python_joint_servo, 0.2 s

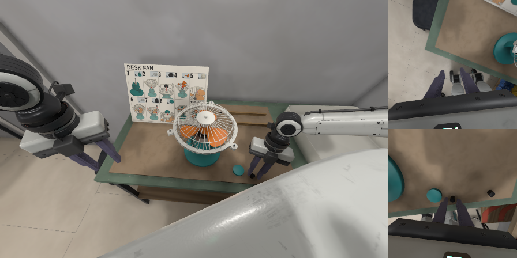R joints 87 89 -121 128 83 -65 82, 230 -334 40, -17 17 -97, -70 -72 0, 27. L joints 110 42 -106 118 102 -81 -103, 387 156 221, 0 0 -100, 7 -100 0, 49. Torso joints 378. Base. Head -21 51. Camera 141 -27 581, 58 -22 -78, -36 -93 0
right.servo_j([1.514, 1.552, -2.110, 2.235, 1.446, -1.133, 1.430])
right.gripper.move(0.027)
left.servo_j([1.928, 0.731, -1.857, 2.057, 1.785, -1.412, -1.799])
left.gripper.move(0.049)
torso.move(0.378)
base.move(0.000, 0.000, 0.000)
head.move(-0.367, 0.895)

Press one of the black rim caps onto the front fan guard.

right.servo_j([1.491, 1.533, -2.123, 2.217, 1.429, -1.097, 1.435])
